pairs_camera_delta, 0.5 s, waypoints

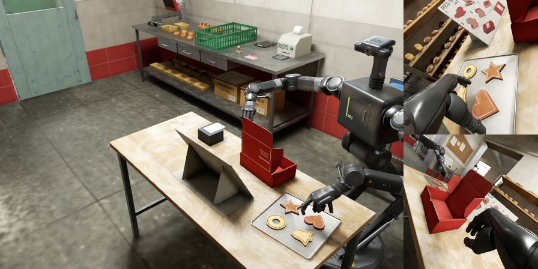R 273 -54 1878, -7 99 10, -23 8 -97, 10, tips 15 34 124, 21 59 125, 4 59 125, -12 60 121, -27 62 110. L 481 317 1384, 2 87 50, 100 -2 -1, 96, tips 15 11 123, 23 -104 125, 6 -105 125, -10 -40 66, -22 -39 60. Base. Camera 1879, -4 -86 -50

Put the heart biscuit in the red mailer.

R: position x=+0 y=+0 z=+0 rotation rx=-0.1 ry=+0.0 rz=+0.0 grip=-1 thumb thumb_x=+0 thumb_y=+0 thumb_z=-1 index index_x=+0 index_y=+0 index_z=-1 middle middle_x=+0 middle_y=+0 middle_z=+0 ring ring_x=+0 ring_y=+0 ring_z=+0 little little_x=+0 little_y=+0 little_z=+0 | L: position x=-3 y=+43 z=+30 rotation rx=-0.1 ry=+0.3 rz=+0.4 thumb thumb_x=+0 thumb_y=+0 thumb_z=+0 index index_x=+0 index_y=+0 index_z=+0 middle middle_x=+0 middle_y=+0 middle_z=+0 ring ring_x=+0 ring_y=+0 ring_z=+0 little little_x=+0 little_y=+0 little_z=+0 | base forward=+0 left=+0 turn_left=+0.0
